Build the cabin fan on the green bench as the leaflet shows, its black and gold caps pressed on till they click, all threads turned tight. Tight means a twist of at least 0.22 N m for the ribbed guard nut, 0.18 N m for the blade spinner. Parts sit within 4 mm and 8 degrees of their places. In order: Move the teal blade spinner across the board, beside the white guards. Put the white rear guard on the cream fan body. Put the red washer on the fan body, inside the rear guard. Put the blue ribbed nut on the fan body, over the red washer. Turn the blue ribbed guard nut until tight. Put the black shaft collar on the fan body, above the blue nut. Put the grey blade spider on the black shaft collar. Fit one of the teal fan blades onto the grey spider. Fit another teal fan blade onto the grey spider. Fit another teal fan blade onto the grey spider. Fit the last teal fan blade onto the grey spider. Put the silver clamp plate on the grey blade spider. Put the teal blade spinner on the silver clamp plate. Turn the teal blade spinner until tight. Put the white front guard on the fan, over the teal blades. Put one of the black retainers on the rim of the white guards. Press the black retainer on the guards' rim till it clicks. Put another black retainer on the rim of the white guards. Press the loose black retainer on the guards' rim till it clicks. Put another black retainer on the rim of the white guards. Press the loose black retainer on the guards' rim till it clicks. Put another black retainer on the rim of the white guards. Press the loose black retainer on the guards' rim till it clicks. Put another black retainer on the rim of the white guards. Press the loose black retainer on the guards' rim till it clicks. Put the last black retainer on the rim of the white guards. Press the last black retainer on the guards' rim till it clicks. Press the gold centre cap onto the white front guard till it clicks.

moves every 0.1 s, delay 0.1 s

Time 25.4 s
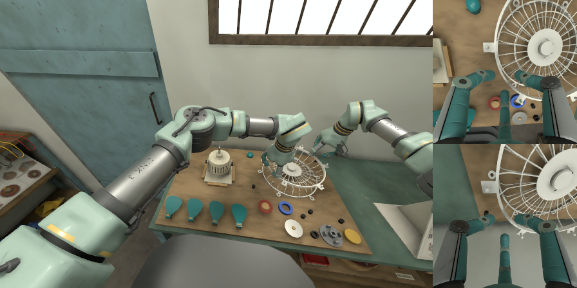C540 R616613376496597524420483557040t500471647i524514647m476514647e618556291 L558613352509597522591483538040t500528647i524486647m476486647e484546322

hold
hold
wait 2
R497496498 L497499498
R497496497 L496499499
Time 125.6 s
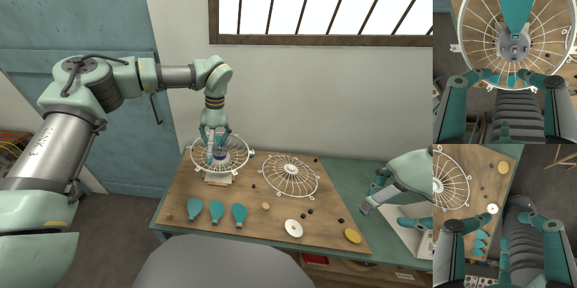C540 R588573290500600500468500405055t500465646i531518646m469518647e640527245 L493584350497600496591505540102t500534647i530483647m405445630e429521324

L472512437
L473518438497500500500
L473523440497500500500
L474529443497500499500
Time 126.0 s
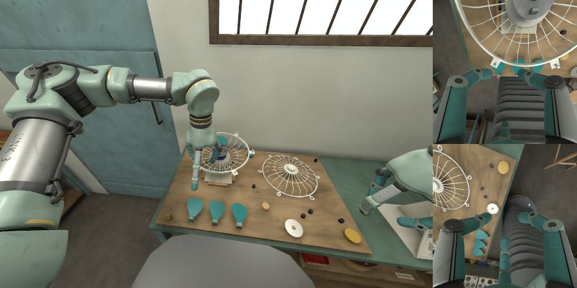C540 R588573290500600500468500405055t500465646i531518646m469518647e640527245 L484589329497600494592505540102t500534647i530483647m405445630e416525322

L476535446
L479543452498500499500
L482550459498500499500
L486557469497500499500
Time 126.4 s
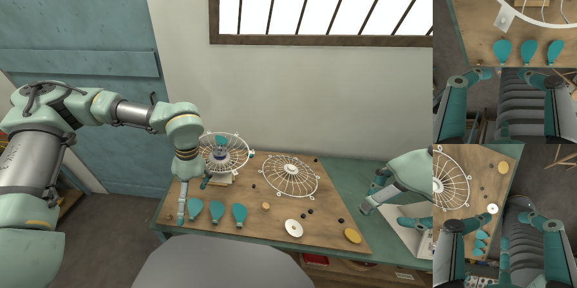C540 R588573290500600500468500405055t500465646i531518646m469518647e640527245 L477603312498600492592505540102t500534647i530483647m405445630e409535322

L490560478
L494557487
L496548493
L498531496
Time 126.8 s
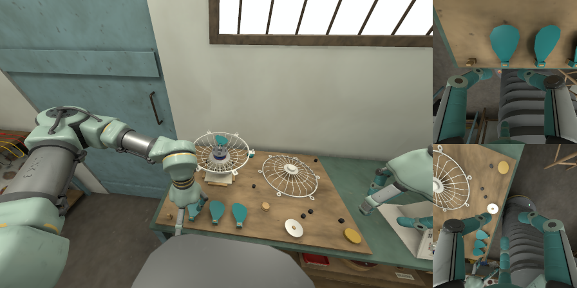C540 R588573290500600500468500405055t500465646i531518646m469518647e640527245 L475623307499599490592505540102t500534647i530483647m405445630e408549323

L499515498
hold
hold
hold
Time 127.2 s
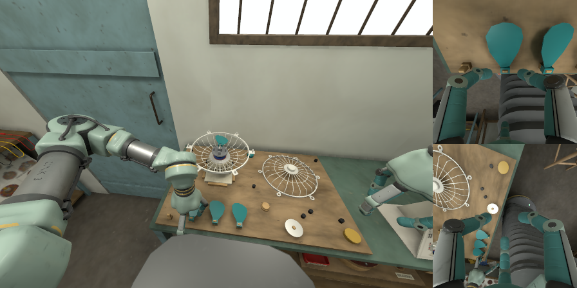C540 R588573290500600500468500405055t500465646i531518646m469518647e640527245 L475627306499600490592505540102t500534647i530483647m405445630e408552323

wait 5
L499505500499500500500
L500512501
L499518501
L499518500
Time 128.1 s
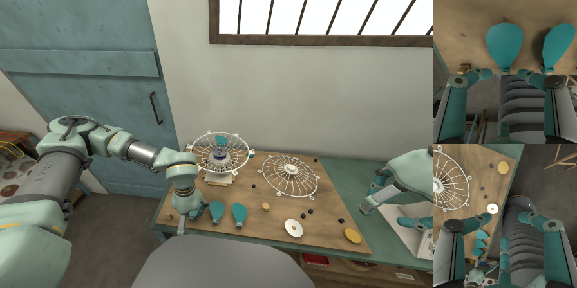C540 R588573290500600500468500405055t500465646i531518646m469518647e640527245 L475630307499599489592506540102t500534647i530483647m405445630e408554323

L499513499
hold
hold
hold
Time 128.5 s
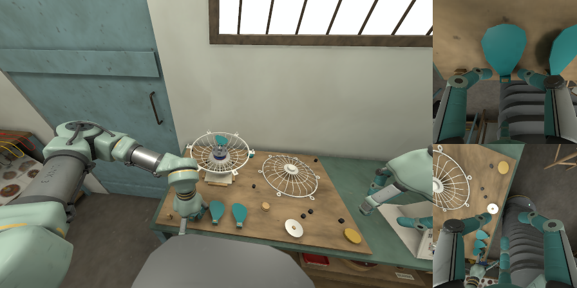C540 R588573290500600500468500405055t500465646i531518646m469518647e640527245 L475634307499599489592506540102t500534647i530483647m405445630e409557323

hold
Lt500492501i495503502
hold
Lt500491501i494503501
Lt500489499i492504499
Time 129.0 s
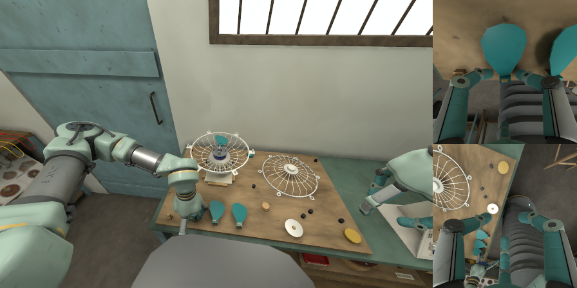C540 R588573290500600500468500405055t500465646i531518646m469518647e640527245 L475634307499599489592506540095t500527648i526485648m405445630e409557323

Li491505499
Li492505499
Li494503499
Lt500496499
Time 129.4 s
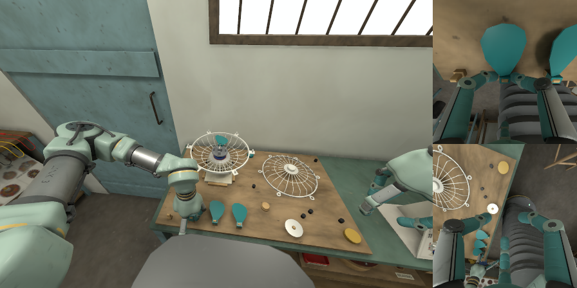C540 R588573290500600500468500405055t500465646i531518646m469518647e640527245 L475634307499599489592506540083t500519647i517490647m405445630e409557323

Lt500495498i497502499
Lt500494498i496503498
Lt500494497i495504497
Lt500494497i494504496
Li493505496
Li493506496
L499491499500499499500
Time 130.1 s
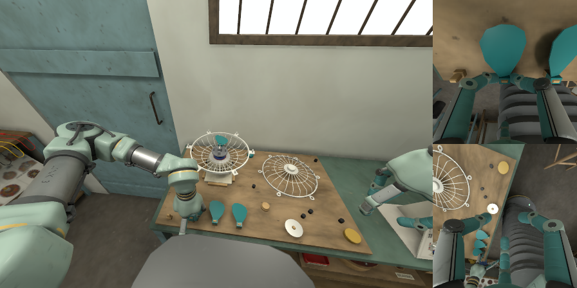C540 R588573290500600500468500405055t500465646i531518646m469518647e640527245 L475634307499599489592506540080t500517646i515490646m405445630e409557323

L499476499500496499500
L499458499501488500500
L499445500502477500500
L500438502502467500500
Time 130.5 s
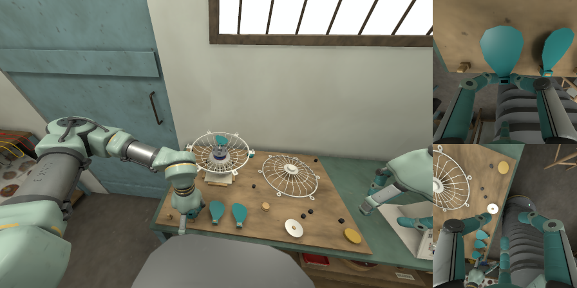C540 R588573290500600500468500405055t500465646i531518646m469518647e640527245 L475623307500600490586505551080t500517646i515490646m405445630e407551322

L501437505503460500500
L503439510503457501500
L505443515502455502500
L509448523502455502500
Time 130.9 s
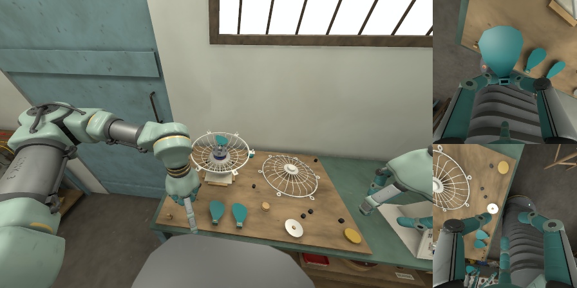C540 R588573290500600500468500405055t500465646i531518646m469518647e640527245 L476602310503600495552503585080t500517646i514490646m405445630e404541321

L512454531502455502500
L515462540502455502500
L518471547502455503500
L520480553502457503500
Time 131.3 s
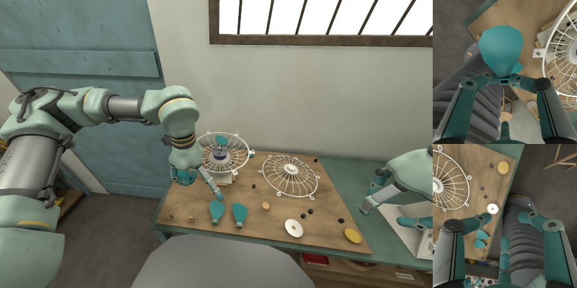C540 R588573290500600500468500405055t500465646i531518646m469518647e640527245 L480590321503600498508502600080t500517646i514490646m405445630e407535321

L521488557501461503500
L521495559501469502500
L522501560501481501500
L521507559
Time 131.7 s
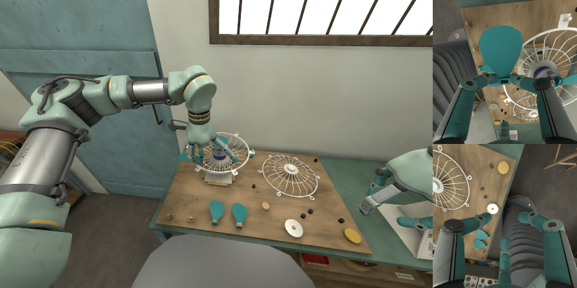C540 R588573290500600500468500405055t500465646i531518646m469518647e640527245 L488586343500600499462501593080t500517646i514490646m405445630e420531325

L521511558
L518514552
L515517544
L510515530
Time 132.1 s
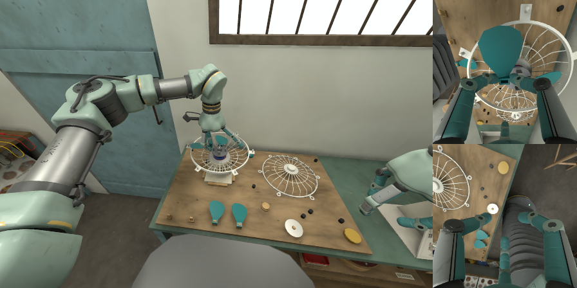C540 R588573290500600500468500405055t500465646i531518646m469518647e640527244 L495590362500600499460501592080t500517646i514490646m405445630e433533328

L505510516
hold
hold
L499499499501500500500
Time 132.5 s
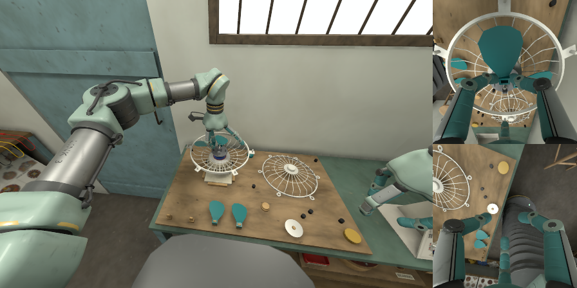C540 R588573290500600500468500405055t500465646i531518646m469518647e640527244 L496593366500600500461500592080t500517646i514490646m405445630e436535329

hold
hold
L499499500498502498500
L498499500496504497500
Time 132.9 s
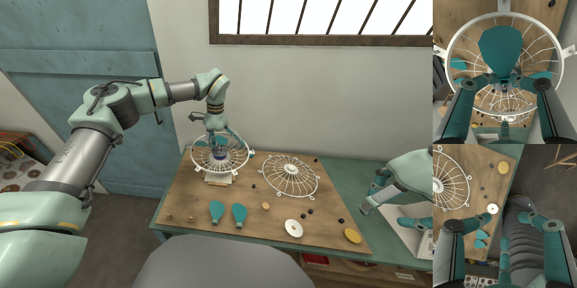C540 R588573290500600500468500405055t500465646i531518646m469518647e640527244 L496593367500600500461500592080t500517646i514490646m405445630e436535329

L498501500495503497500
L498503499
L499505499
L499505499
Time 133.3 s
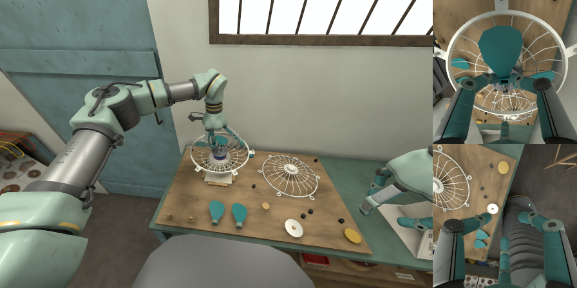C540 R588573290500600500468500405055t500465646i531518646m469518647e640527244 L496594367503600495464506593080t500517646i514490646m405445630e436537329

L499505499
L499506498
L498506498
L498506499
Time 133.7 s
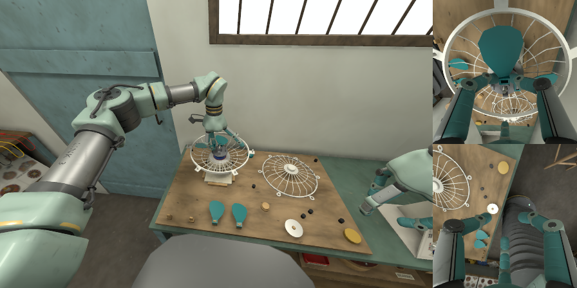C540 R588573290500600500468500405055t500465646i531518646m469518647e640527244 L496597367502600495464505593080t500517646i514490646m405445630e436538330

L499506499
L499505499
L499503498
hold
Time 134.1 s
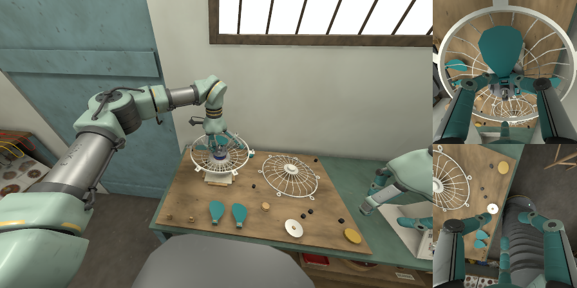C540 R588573290500600500468500405055t500465646i531518646m469518647e640527244 L496599367503600495464505593080t500517646i514490646m405445630e436539330

hold
L499499499
hold
hold
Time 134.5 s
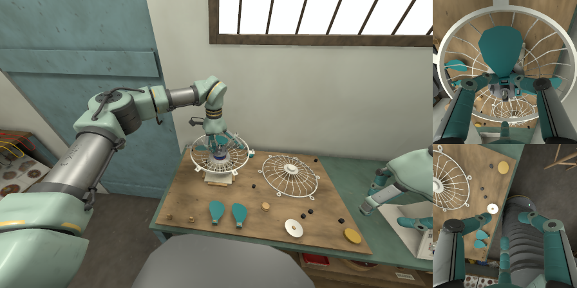C540 R588573290500600500468500405055t500465646i531518646m469518647e640527244 L496599367503600495464505593080t500517646i514490646m405445630e436540330

hold
Lt500507498i505497499
Lt500506498
Lt500506498i505497499
Lt500510500i506497499
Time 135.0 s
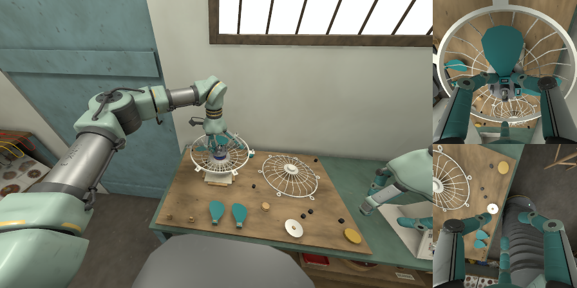C540 R588573290500600500468500405055t500465646i531518646m469518647e640527244 L496599367503600495464505593087t500522644i518487645m405445630e436540330

Lt500512502i508496501
Li510496502
hold
Lt500501501
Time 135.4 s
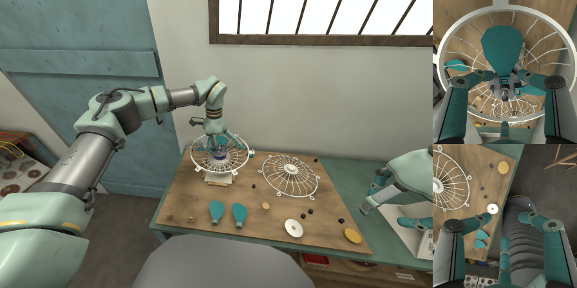C540 R588573290500600500468500405055t500465646i531518646m469518647e640527244 L496599367503600495464505593101t500534646i528483646m405445630e436540330

hold
hold
L499483499500502500500
L499468497500504500500
L499456491501508500500
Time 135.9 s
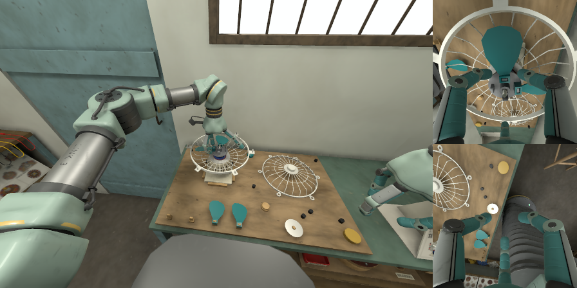C540 R588573290500600500468500405055t500465646i531518646m469518647e640527244 L496595366502600495465505594102t500534647i529483647m405445630e436537329

L498456480501513499500
L498464464500519499500
L498475450500524499500
L498488440500528499500
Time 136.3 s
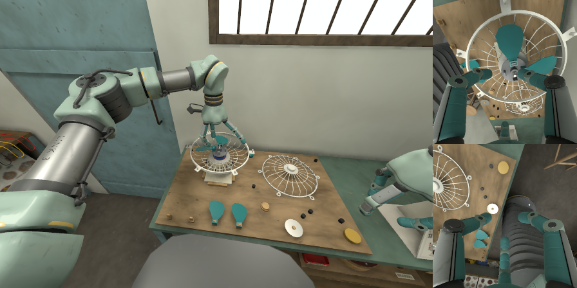C540 R588573290500600500468500405055t500465646i531518646m469518647e640527245 L496583357502600496484505599102t500534647i529483647m405445630e432528327

L498497436500531498500
L498506434499533498500
L498513434499534498500
L498520436498534498500
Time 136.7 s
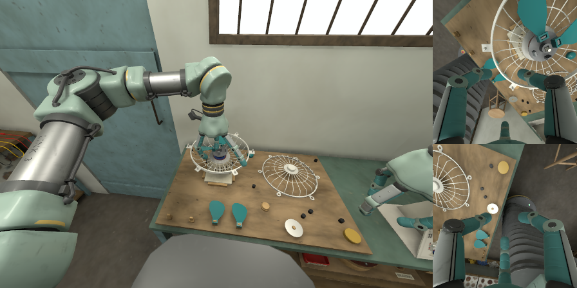C540 R588573290500600500468500405055t500465646i531518646m469518647e640527245 L497583338502600495517504598102t500534647i529483647m405445630e427527326

L498526439498534498500
L498533444498534498500
L498540449498534498500
L498548457498533498500
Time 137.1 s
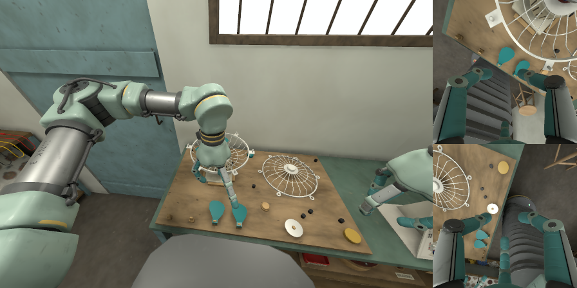C540 R588573290500600500468500405055t500465646i531518646m469518647e640527245 L497594316502600493559505581102t500534647i529483647m405445630e426534327

L498554464498532499500
L499558474499530499500
L499559481499527499500
L499556488499523499500
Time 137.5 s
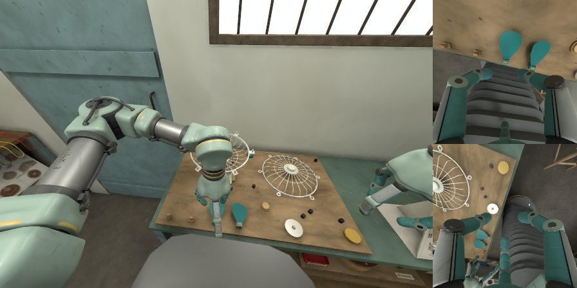C540 R588573290500600500468500405055t500465646i531518646m469518647e640527245 L496614306500600491584505555102t500534647i529483647m405445630e429546330

L498548493499518499500
L498531496499511499500
L498515498
hold
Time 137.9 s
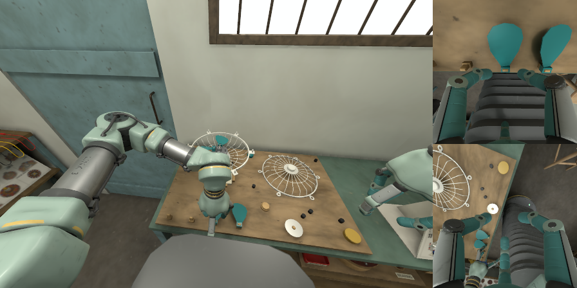C540 R588573290500600500468500405055t500465646i531518646m469518647e640527245 L496626304499599489591505540102t500534647i529483647m405445630e431553330

hold
hold
L500505500501501500500
L500512500
L500518500
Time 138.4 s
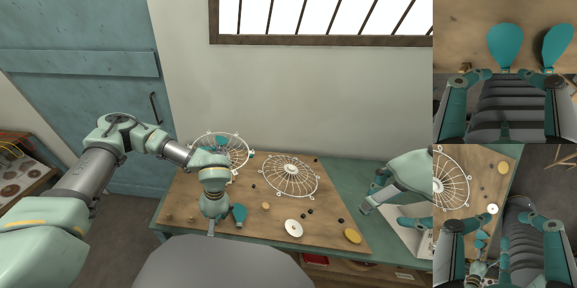C540 R588573290500600500468500405055t500465646i531518646m469518647e640527245 L496627304499599490592505540102t500534647i529483647m405445630e431555330

L500518500
L499513499
hold
hold
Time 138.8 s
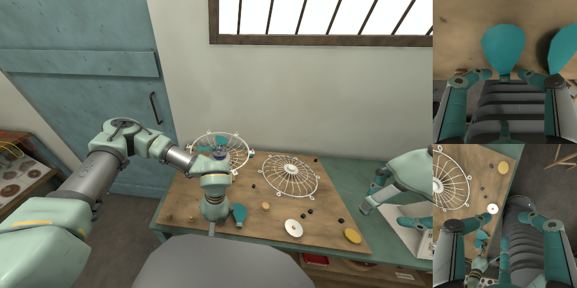C540 R588573290500600500468500405055t500465646i531518646m469518647e640527245 L497634304499599490592505539102t500534647i529483647m405445630e432559330

hold
hold
Lt500492502i495503502
hold
Lt500491501i494504501
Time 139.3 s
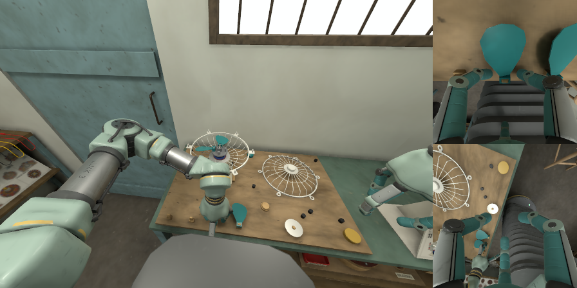C540 R588573290500600500468500405055t500465646i531518646m469518647e640527245 L497634304499599490592505539096t500528648i527484648m405445630e432559330

Lt500489498i492505499
Lt500491498i491505498
Li492505498
hold
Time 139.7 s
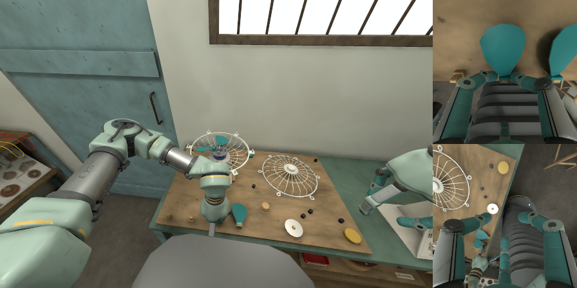C540 R588573290500600500468500405055t500465646i531518646m469518647e640527245 L497634304499599490592505539084t500519647i519489647m405445630e432559330

Lt500497500
Lt500496499i496502499
Lt500495499i495503499
Lt500495498i494504499
Li493505498
Lt500495497i493506497
Li493507496
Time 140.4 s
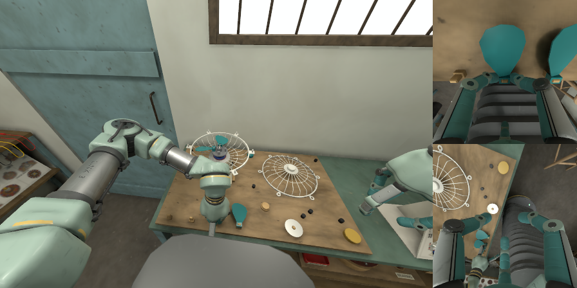C540 R588573290500600500468500405055t500465646i531518646m469518647e639527245 L497634304499600490592505539080t500517647i515490648m405445630e432559330

L499490499500501500500
L499475499500504500500
L500457499501512500500
L500444499502523499500
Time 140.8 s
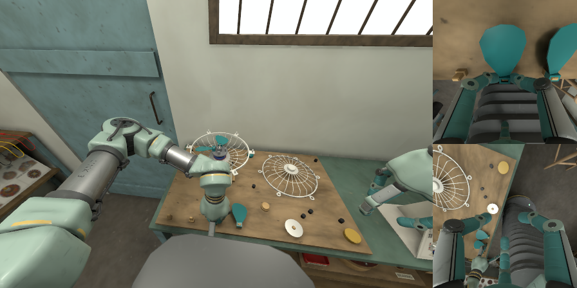C540 R588573290500600500468500405055t500465646i531518646m469518647e640527245 L497631304499599490592505538080t500518646i515491647m405445630e432557330

L500437500502533499500
L500435503503540499500
L500436507503544499500
L501438511502546498500
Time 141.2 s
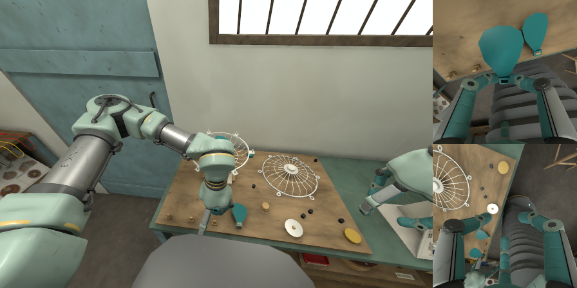C540 R588573290500600500468500405055t500465646i531518646m469518647e639527245 L497609305496600494600503499080t500517646i514490647m405445630e433534329

L502442519502546498500
L503447528502546497500
L505456539501546497500
L507466549501546497500
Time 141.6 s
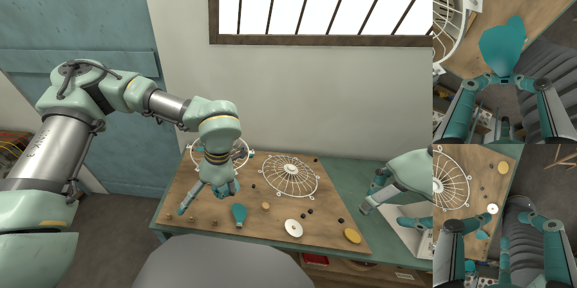C540 R588573290500600500468500405055t500465646i531518646m469518647e640527245 L498590313497600499585502448080t500517646i514490647m405445630e430519324

L507478557501544497500
L508489561501540497500
L508499563501531498500
L508507563501519499500
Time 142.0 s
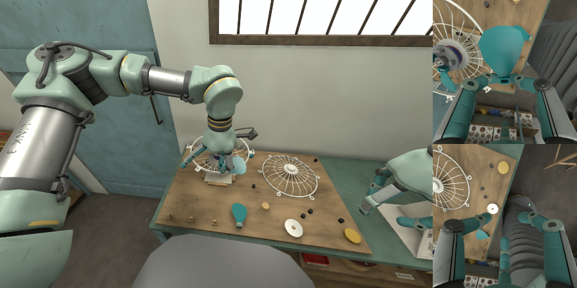C540 R588573290500600500468500405055t500465646i531518646m469518647e640527245 L501583332501600499550499413080t500517646i514490647m405445630e432516323

L508513563
L508517562
L508520556
L506521546
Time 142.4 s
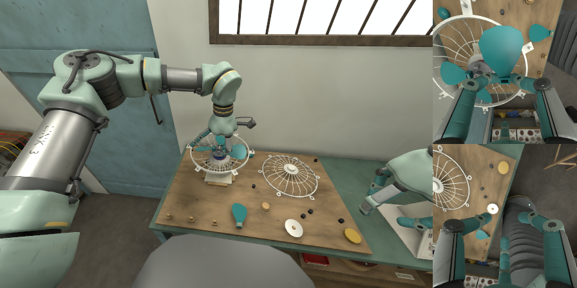C540 R588573290500600500468500405055t500465646i531518646m469518647e640527245 L504587354501600499540499408080t500517646i514490647m405445630e440522326

L504518532
L501511517
hold
hold
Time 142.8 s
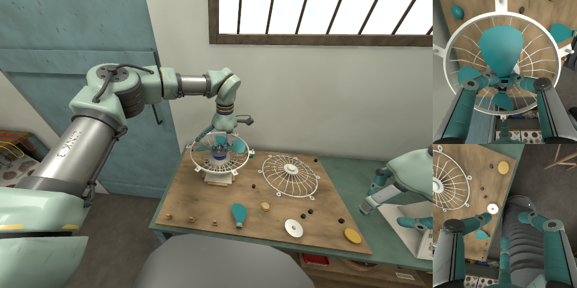C540 R588573290500600500468500405055t500465646i531518646m469518647e639527244 L505593364501600499540499408080t500517646i514490647m405445630e444526327

hold
hold
L499499499500501499500
L499499501499504498500
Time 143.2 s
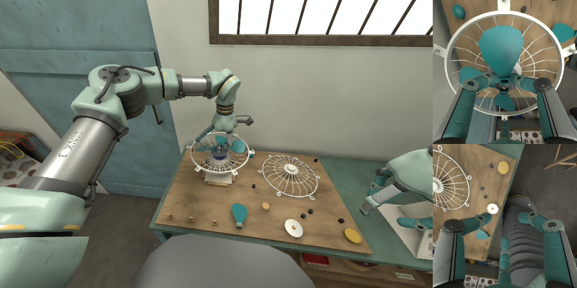C540 R588573290500600500468500405055t500465646i531518646m469518647e639527245 L505593365501600500539500408080t500517646i514490647m405445630e445526327

L499499502497507497500
L499501502
L499503500
L499504498
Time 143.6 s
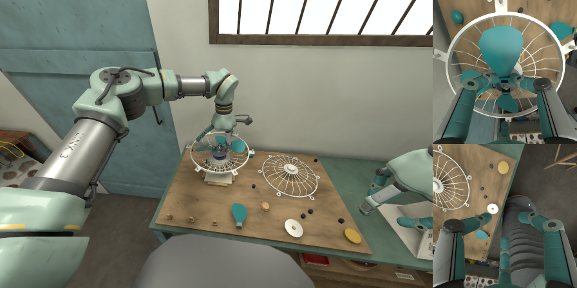C540 R588573290500600500468500405055t500465646i531518646m469518647e640527245 L505594366504600497534496406080t500517646i514490647m405445630e445527328

L499504498
L499505498
L499505499
L499505499
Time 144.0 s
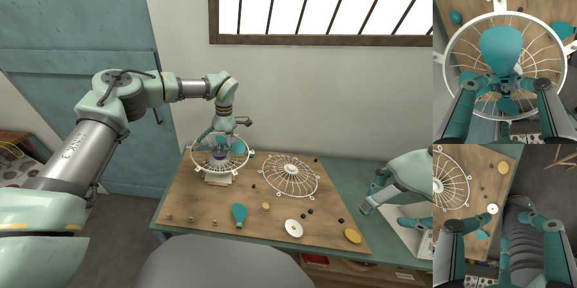C540 R588573290500600500468500405055t500465646i531518646m469518647e639527245 L505596366504600497534496406080t500517646i514490647m405445630e444528328

L499505498
L499505498
L499505498
hold
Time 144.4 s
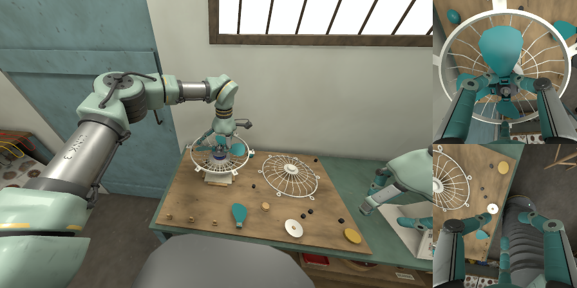C540 R588573290500600500468500405055t500465646i531518646m469518647e639527245 L506598365504600497534496406080t500517646i514490647m405445630e444530328

hold
hold
hold
hold
Lt500509500i506497500
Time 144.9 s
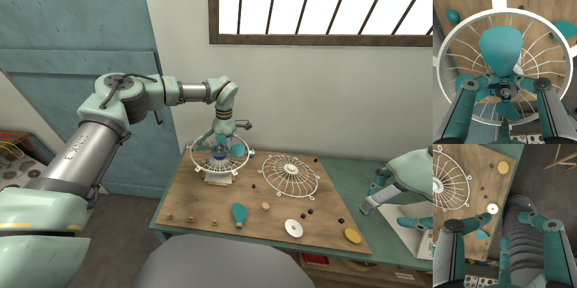C540 R588573290500600500468500405055t500465646i531518646m469518647e639527245 L506599365504600497534496406080t500517646i514490647m405445630e444530329

Lt500506498i505497499
Lt500506498i505497499
Lt500510499i506497499
Lt500511501i507497500
